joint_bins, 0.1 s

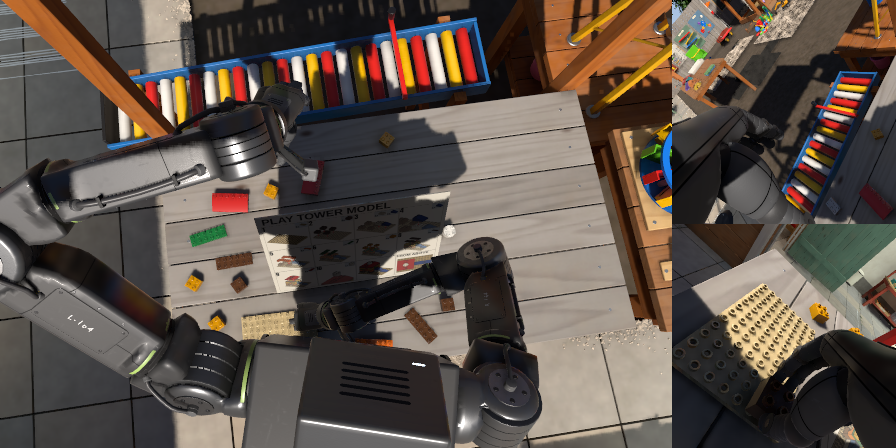R joints 49 13 -121 113 23 -41 22, 135 91 798, -2 0 -100, -24 97 1, 27, tips 13 20 104, 20 59 105, 5 59 105, -9 35 47, -18 35 43. L joints 144 48 -110 121 99 -72 60, 440 131 1302, -1 0 -100, -98 20 1, 81, tips 13 10 103, 18 -89 104, 3 -90 105, -11 -90 102, -24 -88 86. Torso joints 814. Base. Camera 192 45 1933, 17 1 -98, 11 -99 1

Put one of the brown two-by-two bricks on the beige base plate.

127 128 128 128 128 128 128 38 128 128 128 128 128 128 128 128 128 128 128 128 128 128 128 128 128 128 128 128 128 128 255 128 128 128 128 128 128 128 128 128 128 128 128 128 128 128 128 128 128 128
